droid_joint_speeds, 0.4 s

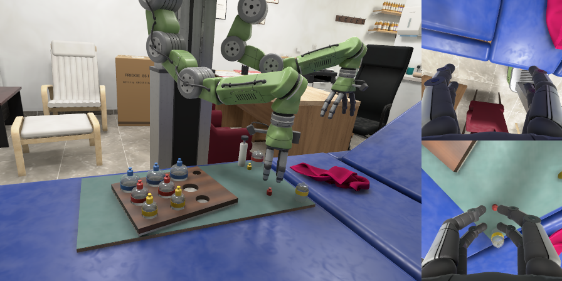R joints -20 11 33 60 132 131 17, 533 -37 786, 0 -1 -100, -71 71 0, 18, tips 19 -17 146, 18 17 146, -18 17 146, -18 -17 146. L joints 43 -21 81 52 60 -148 107, 376 469 886, 0 0 -100, 0 -100 0, 126, tips 18 74 147, 18 -74 147, -18 -74 147, -18 74 147. Torso joints 677. Base. Camera 1025 -590 1134, -78 53 -34, 53 84 7

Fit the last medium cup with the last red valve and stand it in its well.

[-0.06, 0.16, -0.23, -0.11, 0.17, -0.29, 0.25, 0.85, 0.000, 0.000, 0.000, 0.000, 0.000, 0.000, 0.000, 0.000, 0.000, 0.000, 0.000, 0.000, 0.00, 0.00, 0.00, 0.00, 0.00, 0.00, 0.00, 0.00, 0.000, 0.000, 0.000, 0.000, 0.000, 0.000, 0.000, 0.000, 0.000, 0.000, 0.000, 0.000, 0.000, 0.000, 0.000, 0.000]
